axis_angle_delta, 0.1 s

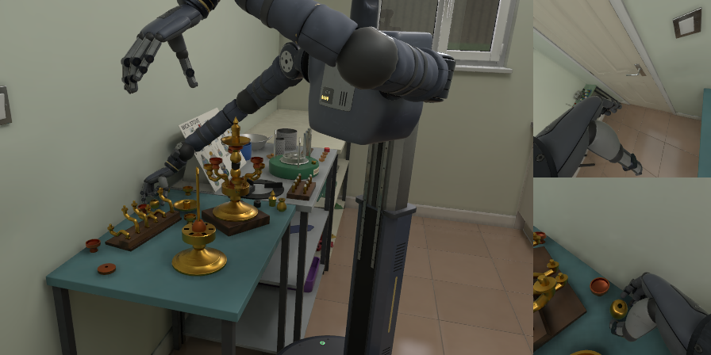R 411 -619 21, 22 36 -91, 87 -50 0, 28, tips 15 17 124, 15 77 125, 6 44 74, -10 40 67, -22 39 60. L 617 86 548, 0 0 -100, -100 0 0, 96, tips 15 12 123, 21 -106 124, 4 -106 125, -13 -107 122, -28 -104 102. Base. Camera 903 864 656, -52 -79 -33, -84 54 3

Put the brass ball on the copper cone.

right position: 0.0 0.0 0.0; gripper: 2.7; thumb: 0.0 0.2 0.0; index: 0.0 -0.2 0.0; middle: 0.0 0.0 -0.1; ring: 0.0 0.0 -0.1; little: 0.1 0.0 0.0
left position: 0.0 0.0 0.0
